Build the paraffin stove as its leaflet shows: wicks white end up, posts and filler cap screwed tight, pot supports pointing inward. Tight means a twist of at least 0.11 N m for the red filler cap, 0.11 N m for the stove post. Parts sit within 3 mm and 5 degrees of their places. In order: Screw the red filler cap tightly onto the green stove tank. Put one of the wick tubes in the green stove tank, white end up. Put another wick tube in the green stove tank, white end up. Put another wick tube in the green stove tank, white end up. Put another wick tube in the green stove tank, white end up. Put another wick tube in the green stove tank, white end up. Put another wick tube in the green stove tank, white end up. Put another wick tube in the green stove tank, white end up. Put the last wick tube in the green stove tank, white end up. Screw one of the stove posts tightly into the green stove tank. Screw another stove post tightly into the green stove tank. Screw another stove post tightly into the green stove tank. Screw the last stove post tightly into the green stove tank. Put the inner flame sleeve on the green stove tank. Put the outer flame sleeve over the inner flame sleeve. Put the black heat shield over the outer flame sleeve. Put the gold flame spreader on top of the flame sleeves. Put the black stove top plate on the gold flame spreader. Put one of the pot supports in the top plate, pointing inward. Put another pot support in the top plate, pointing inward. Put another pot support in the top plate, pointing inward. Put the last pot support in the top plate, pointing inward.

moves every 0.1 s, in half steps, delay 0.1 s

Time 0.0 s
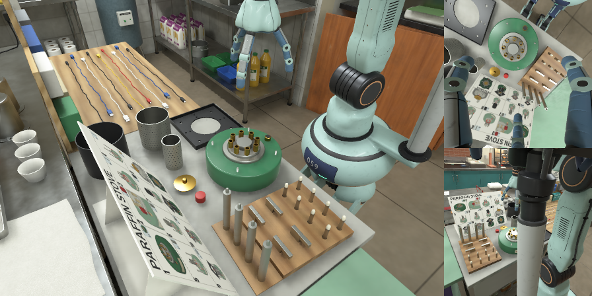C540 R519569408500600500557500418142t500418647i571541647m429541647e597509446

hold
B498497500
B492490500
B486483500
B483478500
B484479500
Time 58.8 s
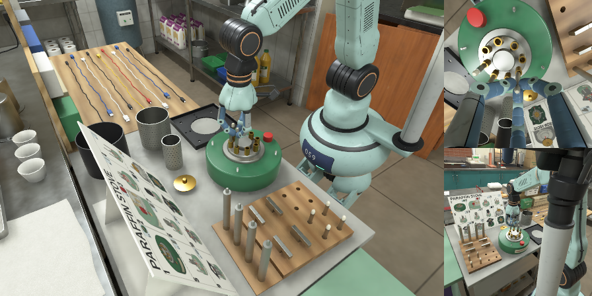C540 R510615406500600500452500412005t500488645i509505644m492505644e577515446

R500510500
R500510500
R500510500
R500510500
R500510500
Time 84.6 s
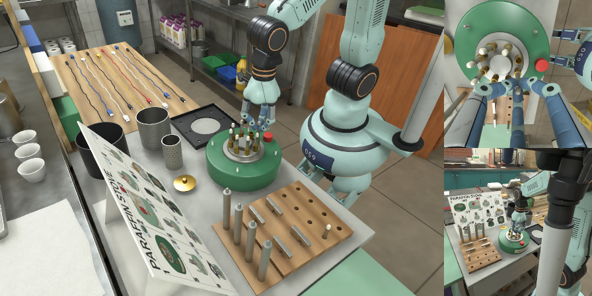C540 R526616416500600500599500511005t500490646i508505646m490505646e591510455

R500510500
R502510500
R500510500
R500510500
R500510500
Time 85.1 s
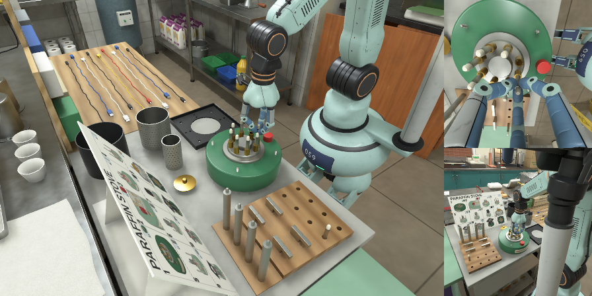C540 R526619416500600500599500511005t500490646i508505646m490505646e590511454

R500510500
R500508500
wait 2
R500502500t500505498i493497497m507497497
R500500500t500501500i499500500m501500500
R500498500t500498500i502501500m498501500
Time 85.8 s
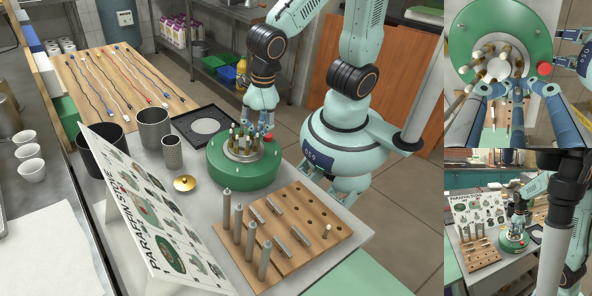C540 R526620416500600500599500511006t500489647i509505647m490506646e589511453

R500498500t500496500i503502500m497502500
R500490500t500496499i504502499m497502499
R500478498
R507458486500506500500t500498500m499501500
R518446467502516500500t500496501i504502501m497502501
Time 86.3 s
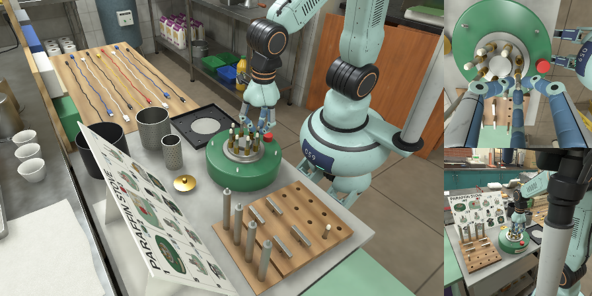C540 R527615415500600500600500509015t500485646i513508646m486508646e591510455

R537456432502534500500
R551476399500552500500
R558498386500564500500t500499500
R562514382498574498500
R562524382498578498500
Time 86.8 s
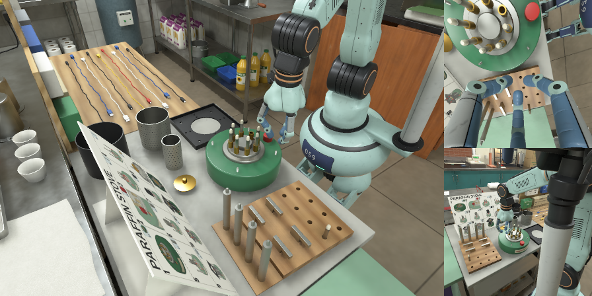C540 R538610393499600501595501468021t500481647i516509647m484509647e590511454

R564530382498580500500
R562536384498578500500
R560542386498574498500
R557548394498566498500
R553552401498556500500
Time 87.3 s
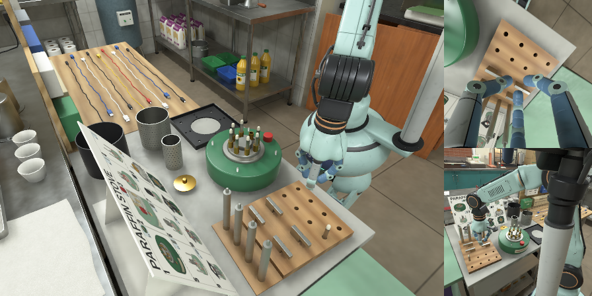C540 R556620359500600501546501411022t500481647i516509647m484509647e582518431

R539552426498538500500
R525548452498520500500
R512538475
R507526490498502500500
R502512498
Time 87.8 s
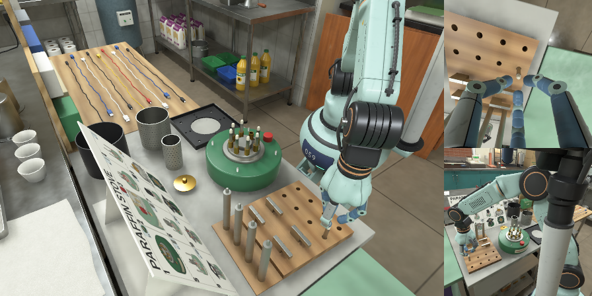C540 R563631347499600501529501404022t500481647i516509647m484509647e581524419

R500504500
hold
hold
R498514500
R498528500
R498534500
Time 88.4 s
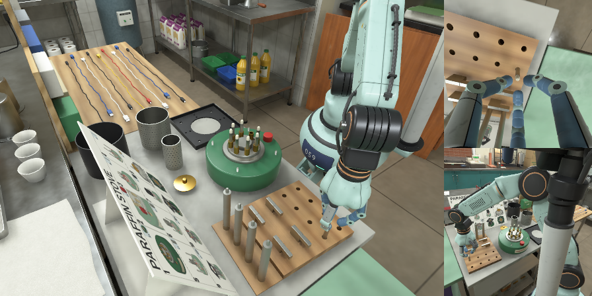C540 R563632347500600500529500404022t500481647i516509647m484509647e581524418

R500532500t500501500i499499500m501499500
R500526500t500504499i494497498m505497498
R500520500t500501500i499500500m500499500
R500512500t500504499i495497498m505497498
Rt500500501i501501501m499500501
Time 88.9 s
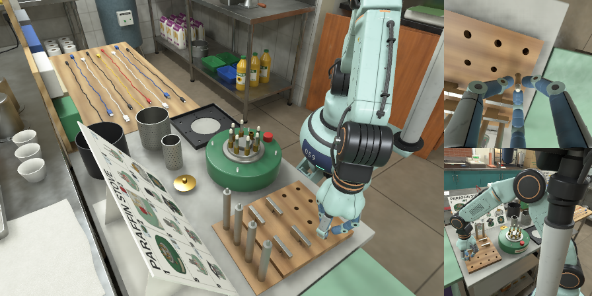C540 R562640347500600500529501404016t500484646i513508646m486508646e579527415

hold
Rt500504500i497498501m502499501
Rt500506499m504498500
Rt500506500i495497500
Rt500504500i495497500m504498500
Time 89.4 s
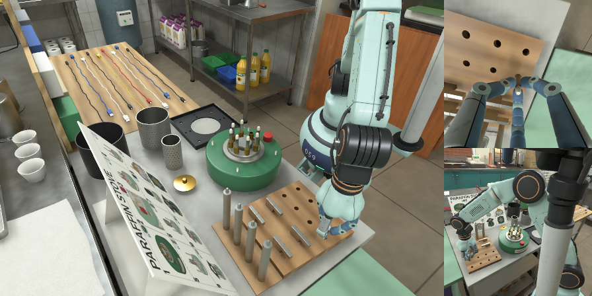C540 R562640347500600500529500404009t500489646i511506647m489506647e580527415

Rt500501499i496498498m503498499
Rt500505496i491495494m508495495
Rt500509494i487492491m513493491
Rt500510494i487493491m513493491
Rt500510495m513494492
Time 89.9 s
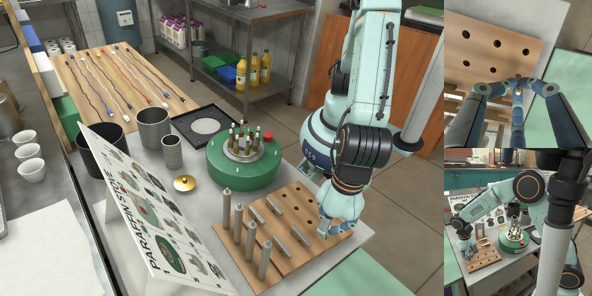C540 R562640347500600500529500404005t500490646i509505646m490505646e579527415

Rm512494493
hold
Rm512493493
hold
R500498500
R500494500
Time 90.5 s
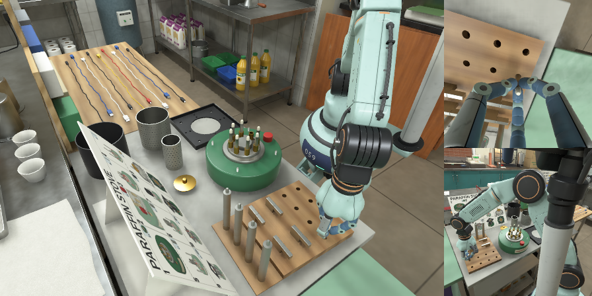C540 R562640347500600500529500404005t500490646i509505646m490505646e580527415

R500486500
R500476500
R498464502500502498500
R491448515500508498500
R482432535500518500500
